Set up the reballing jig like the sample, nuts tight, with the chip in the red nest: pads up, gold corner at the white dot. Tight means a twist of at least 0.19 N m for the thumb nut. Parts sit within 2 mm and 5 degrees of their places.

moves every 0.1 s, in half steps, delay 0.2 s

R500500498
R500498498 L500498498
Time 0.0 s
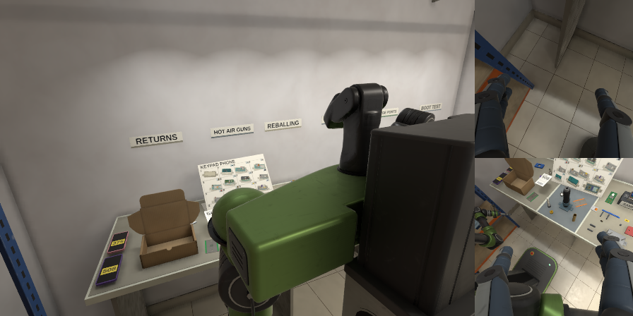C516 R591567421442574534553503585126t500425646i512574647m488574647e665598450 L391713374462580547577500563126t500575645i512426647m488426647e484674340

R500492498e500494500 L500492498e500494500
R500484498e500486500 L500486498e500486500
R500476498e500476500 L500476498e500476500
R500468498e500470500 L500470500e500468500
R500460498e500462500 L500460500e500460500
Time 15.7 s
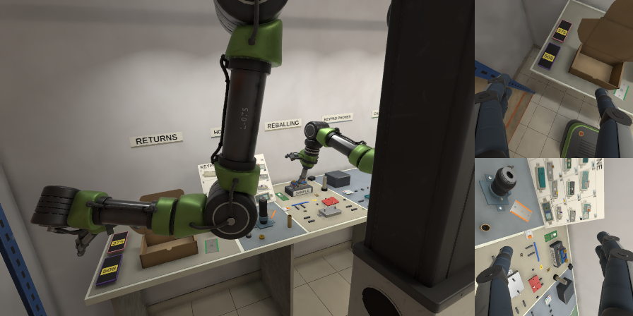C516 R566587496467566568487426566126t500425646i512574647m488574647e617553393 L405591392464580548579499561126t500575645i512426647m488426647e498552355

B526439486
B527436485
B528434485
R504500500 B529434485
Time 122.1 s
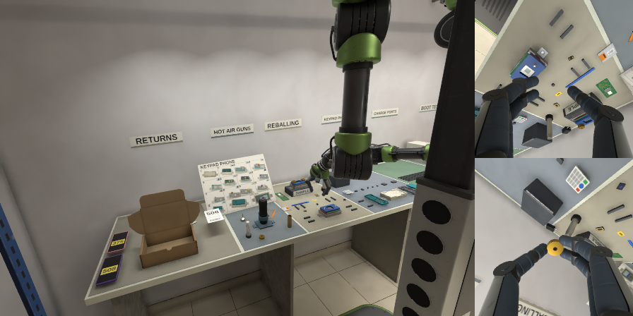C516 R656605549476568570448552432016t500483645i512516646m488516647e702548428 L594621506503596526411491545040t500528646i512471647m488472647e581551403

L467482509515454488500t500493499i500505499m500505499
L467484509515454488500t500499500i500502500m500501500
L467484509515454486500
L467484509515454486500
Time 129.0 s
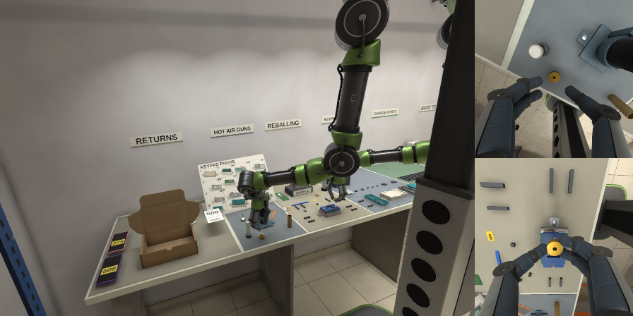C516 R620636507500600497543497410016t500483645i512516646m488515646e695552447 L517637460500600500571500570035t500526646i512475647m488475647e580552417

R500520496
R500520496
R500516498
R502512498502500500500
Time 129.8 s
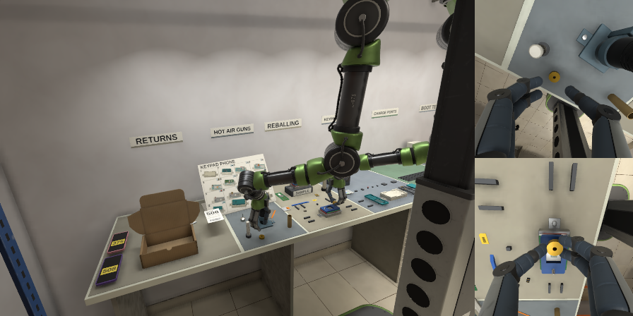C516 R620641507500600497543498410016t500483645i512516646m488515646e694552448 L517637460500600500571500570035t500526646i512475647m488475647e580552417

R502508496504500502500
hold
R504504498502500500500
R504502498
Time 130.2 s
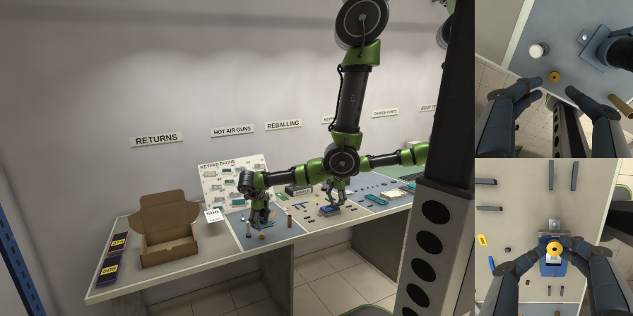C516 R620643507500600499543500410016t500482645i512515646m488514646e694552448 L517637460500600500571500570035t500526646i512475647m488475647e580552417

hold
hold
R502502498500526500500
R502502498500554500500
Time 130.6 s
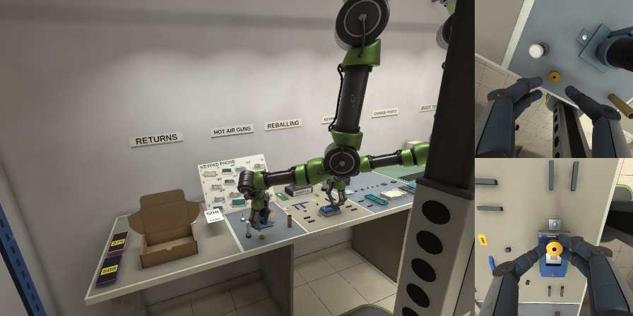C516 R620643507500600500543500410016t500482645i512515646m488514646e694552448 L517637460500600500571500570035t500526646i512475647m488475647e580552417

R502502498500584500500i500494499m500492498
R502502498500602500500
R502502498500618500500
R502502498500626500500
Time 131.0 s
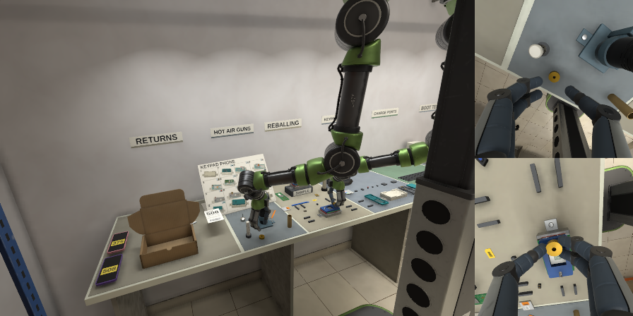C516 R620643506500600499507499400016t500482645i512515646m488514646e690552450 L517637460500600500571500570035t500526646i512475647m488475647e580552417

R502502498500632500500
R502502498500634498500
R502502498500636498500
R502502498500636498500
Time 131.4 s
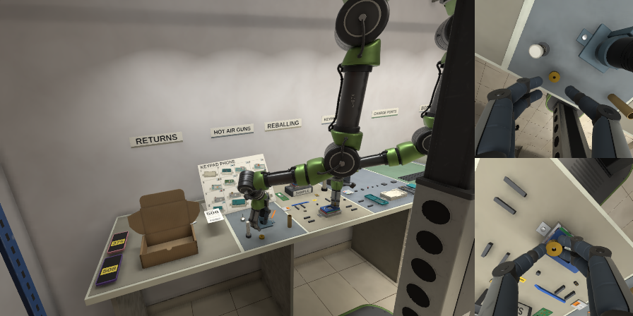C516 R620643506499600500440499420016t500482645i512515646m488514646e680552456 L517637460500600500571500570035t500526646i512475647m488475647e580552417

R502502498500636498500
R502502498498634498500
R502500500498634498500
R502500500498634498500
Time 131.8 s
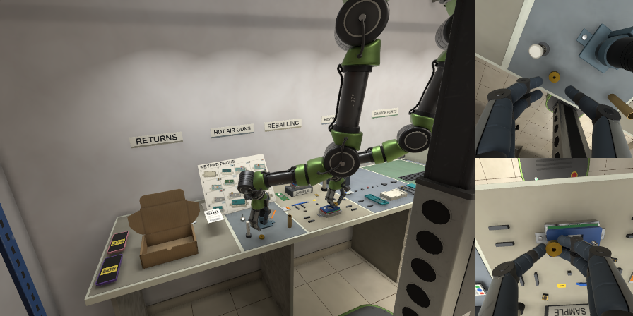C516 R620643506499600501401499484015t500481645i512514646m488514646e669549463 L517637460500600500571500570035t500526646i512475647m488475647e580552417

R502500500498636498500
R502500500498636500500
R502500500498636500500
R502500500498634500500
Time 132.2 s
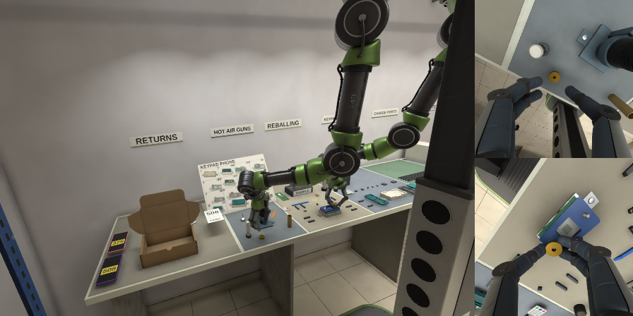C516 R620643506500600501417499556016t500481645i512514646m488514646e666548469 L517637460500600500571500570035t500526646i512475647m488475647e580552417

R502500500498634500500
R502500500498634500500 L502498500
R502502500498636502500
R502500500500636502500
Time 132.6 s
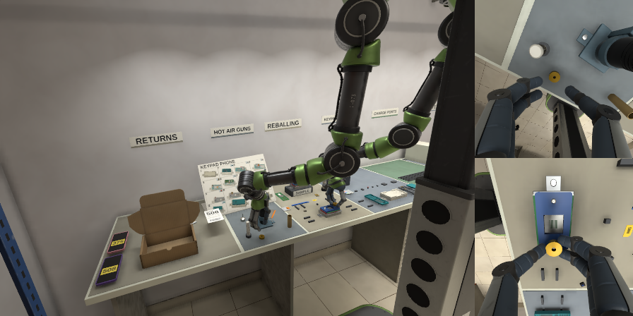C516 R620643506500600501478500597016t500481645i512514646m488514646e671549469 L517637460500600500571500570035t500526646i512475647m488475647e580552417

R502500500500636502500
R502500500500636502500
R502500500498636502500
R502500500500636502500
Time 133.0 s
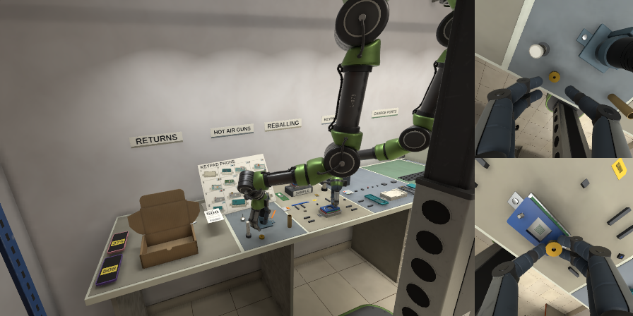C516 R620643506501600501551499586016t500481645i512514646m488514646e680551462 L517637460500600500571500570035t500526646i512475647m488475647e580552417

R502500500500632502500
R502500498500626502500
R502500498500616504500
R502500498500604504500
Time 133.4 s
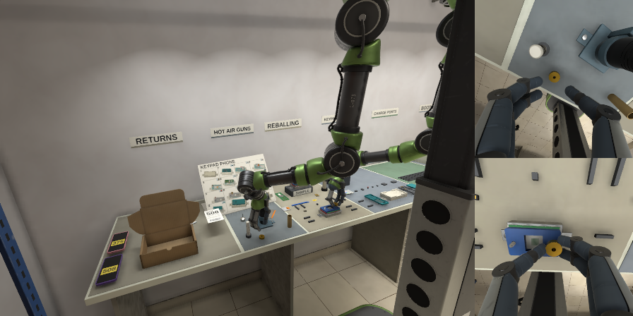C516 R620643506501600500596499529016t500481645i512514646m488514646e688552452 L517637460500600500571500570035t500526646i512475647m488475647e580552417

R504500498502590502500
R502500498502580502500
R502500498502570502500
R502500498502560502500
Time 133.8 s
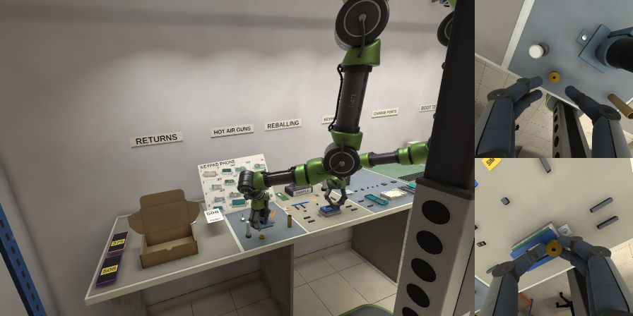C516 R620643506501600499597499475016t500481645i512514646m488514646e693552447 L517637460500600500571500570035t500526646i512475647m488475647e580552417

R502500500500542502500
hold
hold
hold
